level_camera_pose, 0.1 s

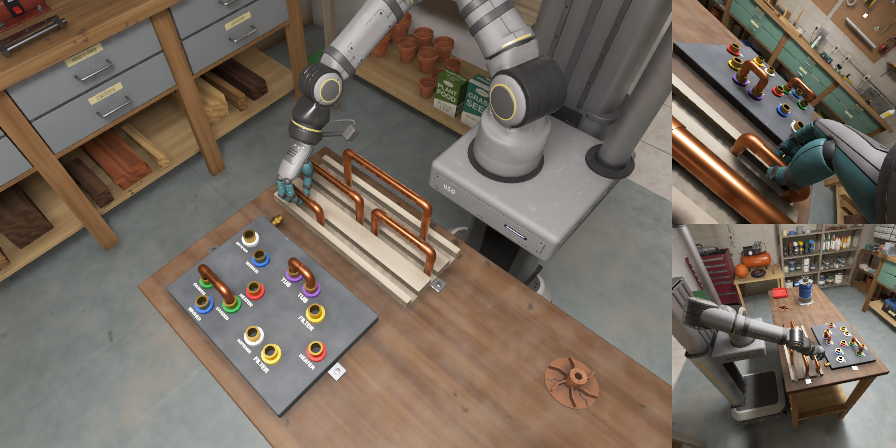R -110 715 586, 7 99 -7, -71 0 -70, 10, tips 13 27 105, 18 49 105, 4 49 106. Base. Camera 768, -5 81 58, 100 6 0
R473679396507599493429500430010t500500500i500500500m500500500 B500500500

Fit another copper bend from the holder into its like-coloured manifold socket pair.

R473679396507599493429500430000t501519493i499490496m500492496
